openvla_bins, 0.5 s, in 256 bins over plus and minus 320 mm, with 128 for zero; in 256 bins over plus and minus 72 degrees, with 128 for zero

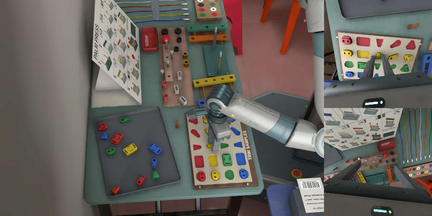R 0 -386 1608, 2 60 80, 32 -76 56, 128. L 180 126 1505, 2 60 80, -29 -76 58, 26. Camera 2029, -2 -60 -80

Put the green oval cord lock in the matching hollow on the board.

128 128 128 128 128 128 255 107 125 122 128 125 124 68
